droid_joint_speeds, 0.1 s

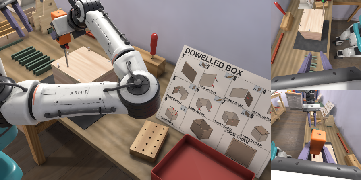R joints 102 63 -81 124 114 -51 -10, 415 -61 318, 24 75 -61, 95 -31 0, 42. L joints 126 57 -119 106 125 -68 -42, 452 189 231, 7 -43 -90, -99 -14 -1, 37. Torso joints 408. Base. Camera -192 -743 812, 65 40 -65, 54 -84 1

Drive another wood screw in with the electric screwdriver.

[0.19, -0.53, -0.25, -0.13, -0.33, 0.23, 0.47, 0.75, -0.01, -0.01, 0.00, -0.02, 0.01, 0.00, -0.01, 0.71, -0.001, 0.000, 0.000, 0.00]
